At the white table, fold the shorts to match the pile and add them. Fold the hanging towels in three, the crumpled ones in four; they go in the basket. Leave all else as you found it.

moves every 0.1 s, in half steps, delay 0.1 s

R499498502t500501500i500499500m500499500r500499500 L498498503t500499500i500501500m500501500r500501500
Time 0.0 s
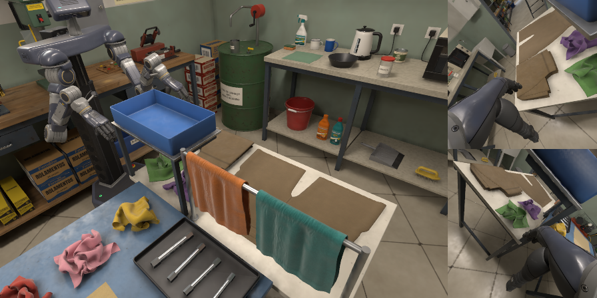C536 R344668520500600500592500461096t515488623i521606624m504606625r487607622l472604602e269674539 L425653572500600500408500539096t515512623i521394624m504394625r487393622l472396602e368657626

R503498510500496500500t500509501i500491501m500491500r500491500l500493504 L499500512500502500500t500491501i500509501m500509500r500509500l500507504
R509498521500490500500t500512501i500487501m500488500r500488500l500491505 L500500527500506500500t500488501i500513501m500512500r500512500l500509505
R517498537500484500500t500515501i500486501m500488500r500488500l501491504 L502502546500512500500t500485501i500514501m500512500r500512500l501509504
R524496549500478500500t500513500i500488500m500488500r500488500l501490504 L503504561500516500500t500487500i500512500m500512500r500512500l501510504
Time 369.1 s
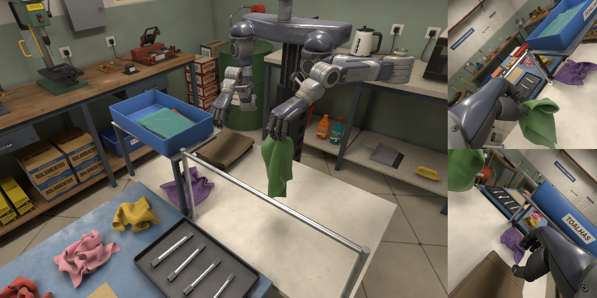C536 R489653511490598480456478413041t515519624i521575626m504575626r487577621l473577609e524667591 L534621434484598493590518541000t514459625i521443626m505443626r488452621l472449609e640583472

R530460497481498509500t501515497i500492498m500496498 L484496528500490500500
R534456495480498510500t500502500i500497500m500498500 L482496529500488500500
R536456491477496511500t500507499i500494499m500497500 L482498529500488500500e486484492
R535456489477496511500t499492502i500504501m500502501 L481498530500488500500e487496488
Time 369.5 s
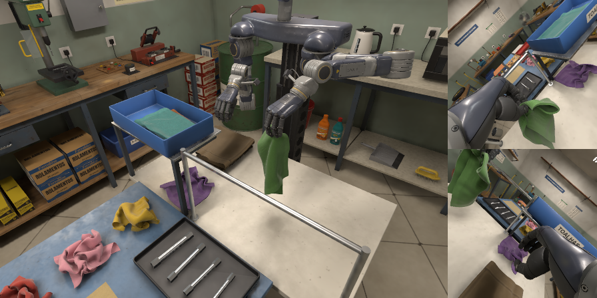C536 R494645510485593468459464416026t516529623i521569625m504571624r487573621l473575609e523668595 L531620439484598492586518547000t514459625i521443626m505443626r488452621l472449609e639578471

R535458486477496511500 L481496530500486500500e479494485
R535458483476496510500 L481496533498486499500e478498482
R533460482476498510500i500501500 L481498533498486499500e475508477
R532462479476498510500 L480498535500484500500e471518472
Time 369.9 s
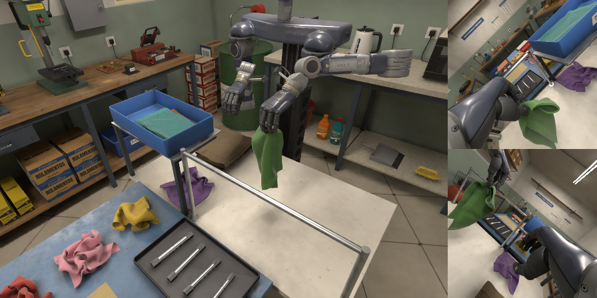C536 R502635505478585452465447423035t515522625i521572625m504572625r487573621l473575609e521668597 L527620445486598490581518555000t514459625i521444626m505443626r488452621l472449609e635577468

R534464477476496510500 L478498534500484500500e465514470
R533464475475496511500 L478498534500484500500e460498473
R532466473475498511500 L480498535500484500500e457498474
R530470472476498510500 L481498533500486500500e451512472
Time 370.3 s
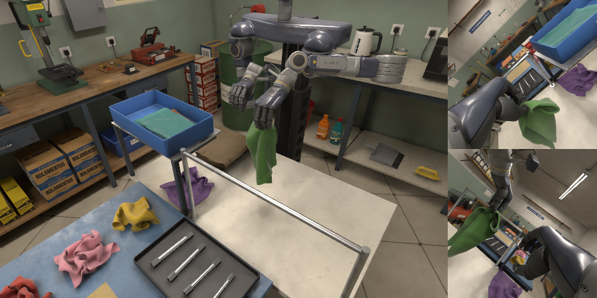C536 R509627499473573437472431433036t515521625i521572625m504573625r487573621l473575609e521668598 L523620452487598488574518565000t514459625i521444626m505443626r488452621l472449609e627579462

R526472474478498506500 L482498532500486500500e450518471
R522478479483498507500 L487498525500488500500e455516477
R515486486486498505500 L490500520500492500500e467512484
R507492493 L495498511e483506493
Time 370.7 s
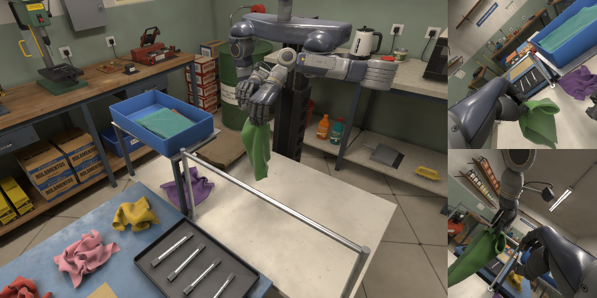C536 R515620492470560426477420444036t515521625i521572625m504573625r487573621l473575609e522668597 L519620458488598487567518572000t514459624i521444626m505443626r488452621l472449609e617582457

L498498506
hold
hold
hold
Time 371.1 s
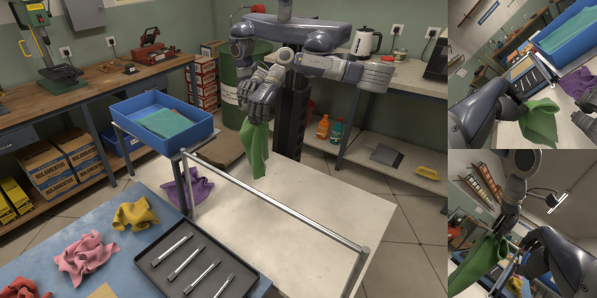C536 R516619491470558424478418447036t515521625i521572625m504573625r487573621l473575609e522668597 L518620459488598487566518573000t514459624i521444626m505443626r488452621l472449609e615583456

hold
R496500505
hold
hold
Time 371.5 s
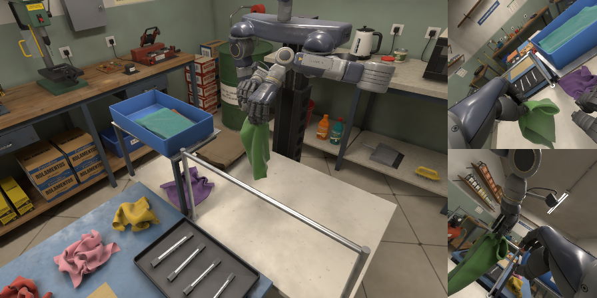C536 R515620491470558424478418447036t515521625i521572625m504573625r487573621l473575609e522668597 L518620459488598487566518573000t514459624i521444626m505443626r488452621l472449609e615583456

hold
hold
hold
hold
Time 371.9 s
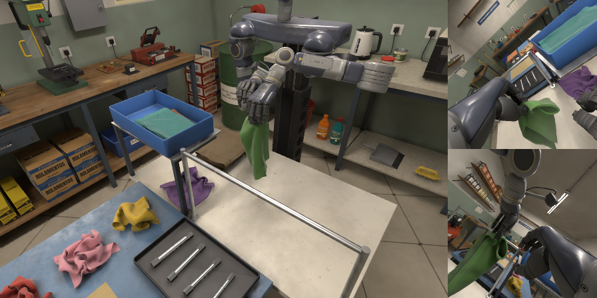C536 R515620491470558424478418447036t515521625i521572625m504573625r487573621l473575609e522668597 L518620459488598487566518573000t514459624i521444626m505443626r488452621l472449609e615583456

hold
hold
hold
hold
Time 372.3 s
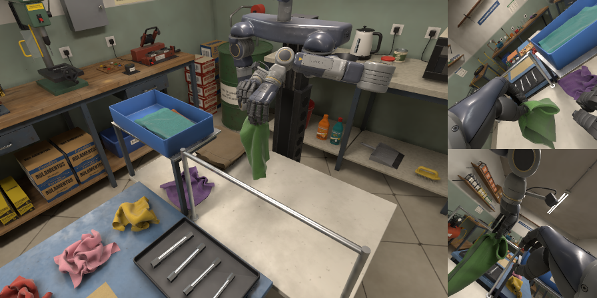C536 R515620491470558424478418447036t515521625i521572625m504573625r487573621l473575609e522668597 L518620459488598487566518573000t514459624i521444626m505443626r488452621l472449609e615583456

hold
hold
hold
hold
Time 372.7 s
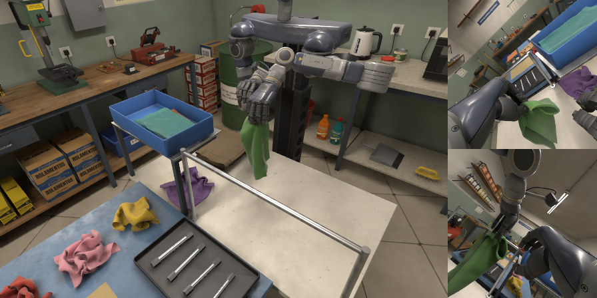C536 R515620491470558424478418447036t515521625i521572625m504573625r487573621l473575609e522668597 L518620459488598487566518573000t514459624i521444626m505443626r488452621l472449609e615583456

hold
hold
hold
R501500498496506495500t500503500i500498500m500498500r500499500l500498500
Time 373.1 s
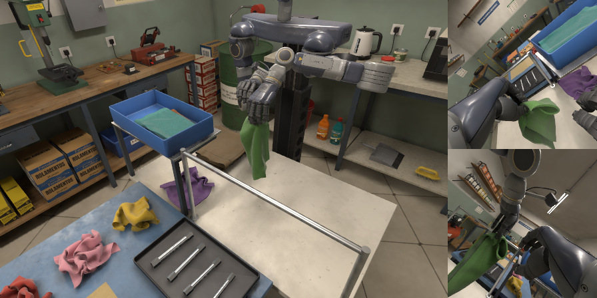C536 R515620491470558424478418447036t515521625i521572625m504573625r487573621l473575609e522668597 L518620459488598487566518573000t514459624i521444626m505443626r488452621l472449609e615583456

R501500491494512488500t500506500i500495500m500495500r500495500l500495500
R503500485493518483500m500495500l500495500e519496474
R504498481489522477500t501505499i500498500m500499500r500496500l500496500
R502498477489524475500t501515496i500493498m500496499
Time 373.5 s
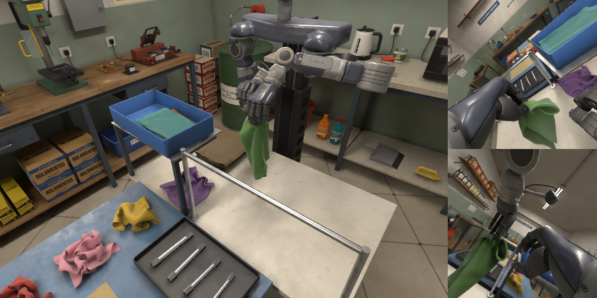C536 R515620489468558425467419452027t515526625i521568625m504568625r487569621l473571609e524668594 L518620459488598487566518573000t514459624i521444626m505443626r488452621l472449609e615583456

R503498475489522475500t500505499i500497500m500498500
R502498477489520477500t501509498i500495499m500496499
R500498476491520479500t499492502i500503501m500501500
R498500476493516483500
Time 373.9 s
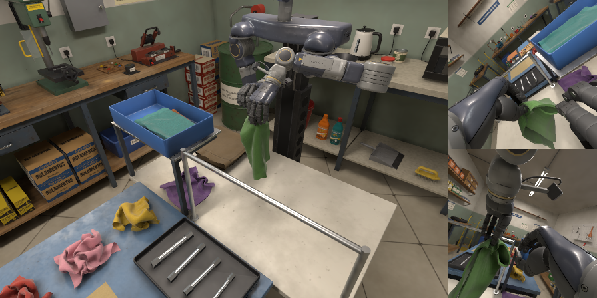C536 R516620483466557425446423466014t515535623i521563625m504565625r487567621l473569609e532665586 L518620459488598487566518573000t514459624i521444626m505443626r488452621l472449609e615583456

R495500476495514486500m500501501
R492498477495510489500
R492498477497506493500
R491502479
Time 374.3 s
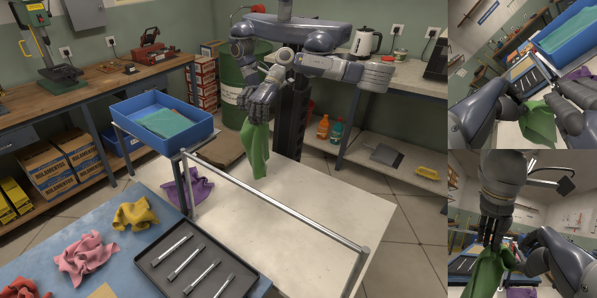C536 R515620477464558427434429476023t514528624i521566625m504566626r487567621l473569609e538662579 L518620459488598487566518573000t514459624i521444626m505443626r488452621l472449609e615582456

R488506479
R486512478
R486516478
R488518479
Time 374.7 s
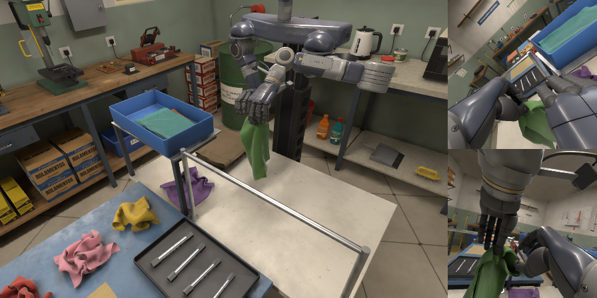C536 R512621471464558427433429477024t514528624i521566625m504566626r487567621l473569609e538660576 L518620459488598487566518573000t514459624i521444626m505443626r488452621l472449609e615582456

R487520481
R488516486
R490512493
R497506498
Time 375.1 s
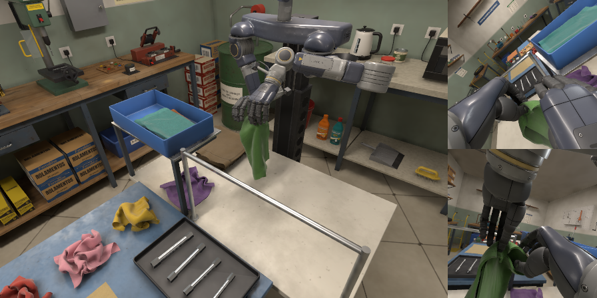C536 R509626467464558427433429477024t514528624i521566625m504566626r487567621l473569609e537660575 L518620459488598487566518573000t514459624i521444626m505443626r488452621l472449609e615582456

hold
hold
hold
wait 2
R500498503
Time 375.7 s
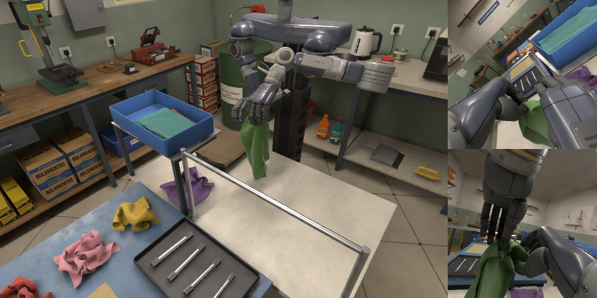C536 R509626466464558427433429477024t514528624i521566625m504566626r487567621l473569609e537661575 L518620459488598487566518573000t514459624i521444626m505443626r488452621l472449609e615582456

hold
R500498503
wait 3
Rt501503500i500497500m500497500r500498500l500498500
Rt501505500i500495500m500494500r500496500l500495500
Rt500505500i500495500r500496500
Rt500504500i500495500m500494500r500496500l500495500
Rt500504500i500495500m500494500r500496500l500495500
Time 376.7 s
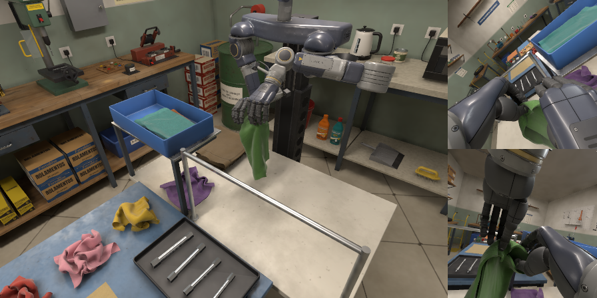C536 R509626466464558427433429477015t515532624i521562625m504561626r487564621l472565609e537660575 L518620459488598487566518573000t514459624i521444626m505443626r488452621l472449609e615582456

Rt500504500i500495500m500494500r500496500l500495500
Rt500504500i500494500m500494500r500496500l500495500
Rt500504500i500494500m500494500r500495500l500495500
Rt500505500i500494500m500494500r500495500l500495500
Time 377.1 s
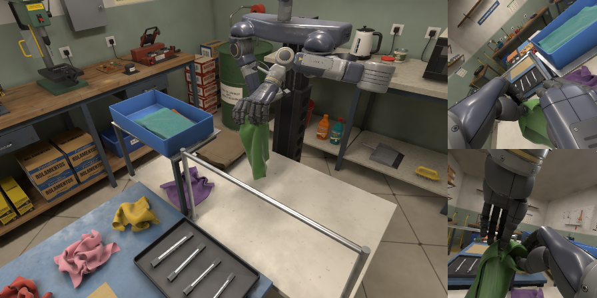C536 R509626466464558427433429477004t515536624i521556626m504554626r487559621l472559609e537660575 L518620459488598487566518573000t514459624i521444626m505443626r488452621l472449609e615582456

Rt500506500i500493499m500494499r500495500l500495500
Rt500508499i500493498r500495500l500495500
Rt501517494i499490496m501493496r500493500l500495500
Rt503532486i498482493m501489495
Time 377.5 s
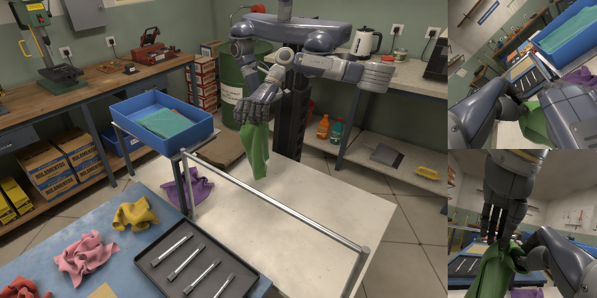C536 R509626466464558427433429477000t515536626i521552626m504550627r487552622l472553609e537660575 L518620459488598487566518573000t514459624i521444626m505443626r488452621l472449609e615582456

Rt505544475i497475488m501486492
hold
Ri498476488m502486492 Lt507460477
Lt505470484i499517492m499508495r499496501l499496500
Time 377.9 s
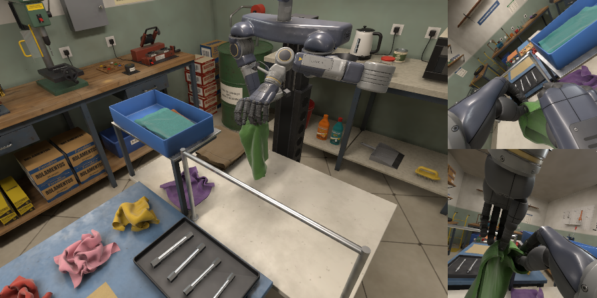C536 R509626466464558427433429477000t516537626i521550626m505550627r487547621l472549609e537660575 L518620459488598487566518573000t514459624i521444626m505443626r488452621l472449609e615582456

Rt505544475 Lt502494496i500502497m499497498r499489501l499491500
Lt501514500i500489499m499489499r500485500l500484500
Lt502518500i500488499m500489499r500482500l501483500
Rm503489493 Lt502519500i500488500m500491500r501489499l501489500
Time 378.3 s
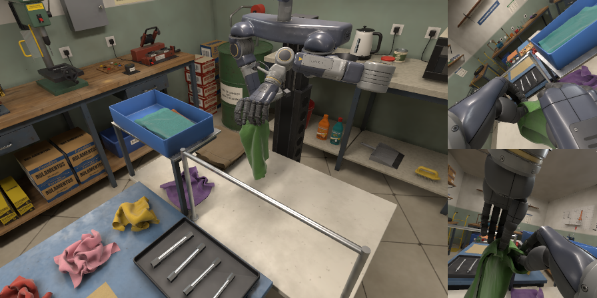C536 R509626466464558427433429477000t516538625i521551626m502547626r487547621l472549609e537660575 L518620459488598487566518573007t514461623i521440625m504438625r487442622l471440610e615582456

Lt500508500i500495500m500497500l501495500
Lt500501500
Li500501501r500499500
Li500501500
